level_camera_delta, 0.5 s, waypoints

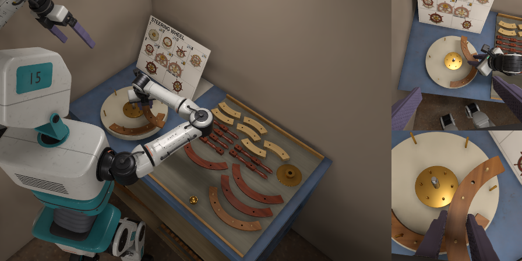R -228 1179 1030, -8 93 35, 98 0 22, 35. L -428 781 994, 30 93 21, 88 -19 -45, 128. Base. Camera 1311, 0 80 60, 100 0 0

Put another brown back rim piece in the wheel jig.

R325507585502539500465 L500500500500500500500 B500500500
